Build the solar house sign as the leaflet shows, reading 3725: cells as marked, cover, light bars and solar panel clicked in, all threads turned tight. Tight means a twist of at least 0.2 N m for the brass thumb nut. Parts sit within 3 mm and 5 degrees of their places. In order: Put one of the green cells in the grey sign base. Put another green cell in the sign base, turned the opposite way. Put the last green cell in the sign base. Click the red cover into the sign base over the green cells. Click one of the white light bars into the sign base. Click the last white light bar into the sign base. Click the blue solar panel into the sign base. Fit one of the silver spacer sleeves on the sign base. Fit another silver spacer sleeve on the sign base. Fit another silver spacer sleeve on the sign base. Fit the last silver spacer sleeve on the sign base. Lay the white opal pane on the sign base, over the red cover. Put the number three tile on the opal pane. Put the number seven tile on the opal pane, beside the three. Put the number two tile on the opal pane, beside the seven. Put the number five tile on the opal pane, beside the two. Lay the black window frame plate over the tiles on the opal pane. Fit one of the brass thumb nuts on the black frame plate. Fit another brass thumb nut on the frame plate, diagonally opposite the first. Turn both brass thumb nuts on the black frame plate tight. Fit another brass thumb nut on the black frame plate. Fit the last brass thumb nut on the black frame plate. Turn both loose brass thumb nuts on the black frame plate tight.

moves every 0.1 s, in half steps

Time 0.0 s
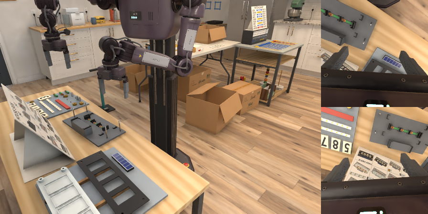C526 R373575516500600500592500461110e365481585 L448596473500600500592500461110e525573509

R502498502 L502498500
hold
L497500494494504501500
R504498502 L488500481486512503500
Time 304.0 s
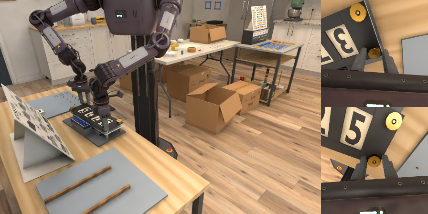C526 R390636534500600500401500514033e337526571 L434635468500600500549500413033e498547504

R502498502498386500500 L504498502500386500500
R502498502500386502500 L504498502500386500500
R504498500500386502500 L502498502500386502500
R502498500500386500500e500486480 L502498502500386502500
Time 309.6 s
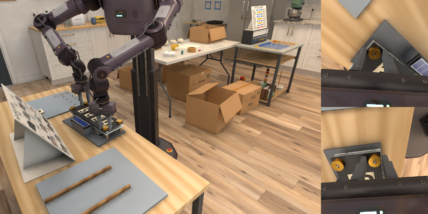C526 R390636535500600500562500578033e339531577 L434636468500600500400500502033e495534497

R502500502500386500500 L504498502500386500500
R502500500500386500500e498490482 L504498502500386500500
R502498500500386500500 L502500502500386500500
R502498500500386500500 L502500502500386500500
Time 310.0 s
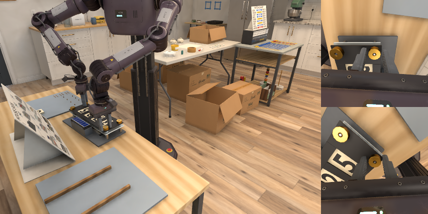C526 R390636534500600500480500598033e338529574 L434636468500600500434500424033e497540499

R502498502500386500500 L502498502500386500500
R502498502498386500500 L504498502500386500500
R502498502498384500500 L504498502500386500500
R504500502500384502500e500490482 L502498502500386500500
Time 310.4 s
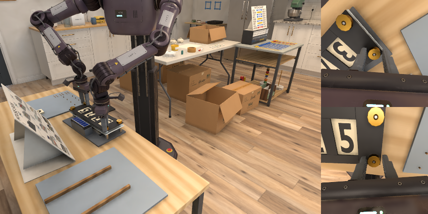C526 R390636535500600500412500547033e337527573 L434636467500600500516500401033e498545502

R504498500500386502500 L502498502500386500500
R502498500500386500500 L502500502500386500500
R502498502500386500500 L502498502500386500500
R500498502500386500500 L502498502500386500500
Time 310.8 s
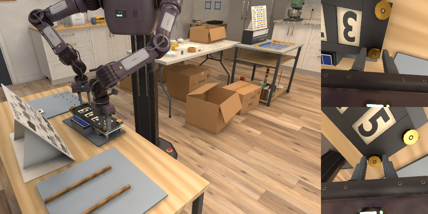C526 R390636534500600500407500463033e337525570 L434636467500600500586500449033e498549507

R502498502500386500500e500488482 L502498502500386500500
R502500500500386500500 L502498502500386500500
R502500500500386500500 L502498502498386500500e498522522
R502498502500386500500 L504500502498386500500
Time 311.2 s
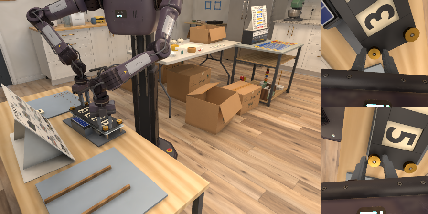C526 R390636535500600500468500405033e337523567 L434636467500600500594500533033e498555512

R502498502500410500500 L502498502500412502500
R502498502500458500500 L502498502500460502500
L502498502
L504498502500500500500
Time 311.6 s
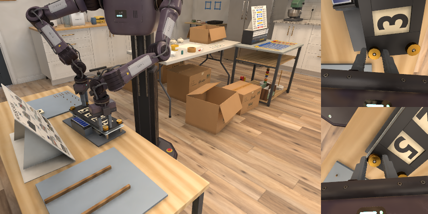C526 R390636535500600500497500400033e337522566 L434636468500600500581500559033e498558516

hold
hold
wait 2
L500498502
hold
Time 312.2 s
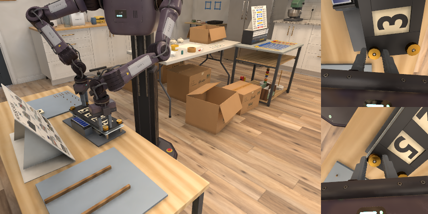C526 R390636535500600500497500400033e337522566 L434636468500600500581500559033e498558516

hold
hold
R502498500500500502467 L504498502500500500467
hold
L502498502
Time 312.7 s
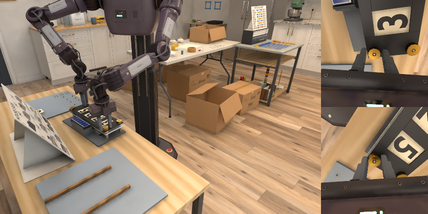C526 R390636535500600500497500400026e337522565 L434636468500600500581500559033e498558516

R502500502
hold
hold
R502500502500524500500 L502498502498526500500
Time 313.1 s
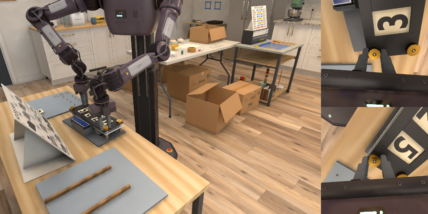C526 R390636535500600500495500400026e337522565 L434636468500600500582500557025e498558516

R502500502500568500500 L502498502498572500500
R502500502498598500500 L502498502500604500500
R502500502498608500500e501506508 L502498502500614500500
R502500500498610500500 L502498502500614500500
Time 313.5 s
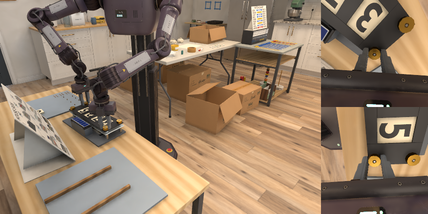C526 R390636535500600500429500429026e337523568 L434636468500600500598500483025e498553510

R502500500498610500500 L502498502500614500500
R502500500498610500500 L502498502500614500500
R502500500500610500500 L500498502500614500500
R502500500500610500500 L500498502500614500500
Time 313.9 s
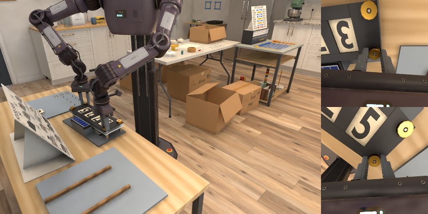C526 R390636535500600500400500505026e337526570 L434636468500600500550500414025e498548505

R502500500500610500500 L500498502500614500500
R502500500498610500500e501506506 L500498502500614500500
R502500502498610500500 L500498504500614500500
R502500502500612500500 L502498504500616500500
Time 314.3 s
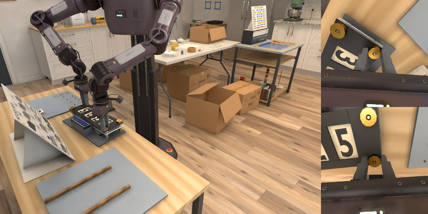C526 R390636535500600499436500577027e338527573 L434636468500600500468500405026e496543502

R502500502500612500500 L504498502500618502500
R502498502500610500500 L504498502500616502500
R502498502500612500500 L504498502500616500500
R500500502500612500500 L502498502498616500500
